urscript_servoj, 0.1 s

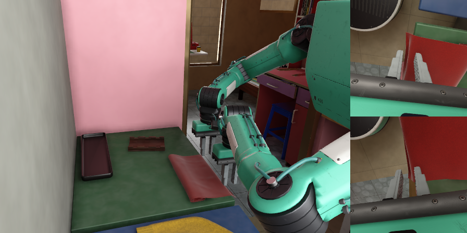R joints 24 60 -52 127 54 -88 139, 388 -286 794, 0 1 -100, 99 13 1, 22. L joints 57 5 -93 104 56 -93 17, 363 -104 792, 1 1 -100, 99 14 1, 22. Torso joints 655. Base. Camera 642 596 1287, -14 -92 -37, -99 14 2
servoj([0.4178, 1.0442, -0.9057, 2.2162, 0.9395, -1.5367, 2.4260]) # right
rq_move(204) # right
servoj([0.9922, 0.0826, -1.6244, 1.8214, 0.9800, -1.6276, 0.3047]) # left
rq_move(205) # left
set_torso([0.655])
set_base([0.000, 0.000, 0.0000])

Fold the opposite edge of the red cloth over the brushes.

servoj([0.9925, 0.0825, -1.6236, 1.8202, 0.9806, -1.6268, 0.3035]) # left
set_base([0.000, 0.000, 0.0001])
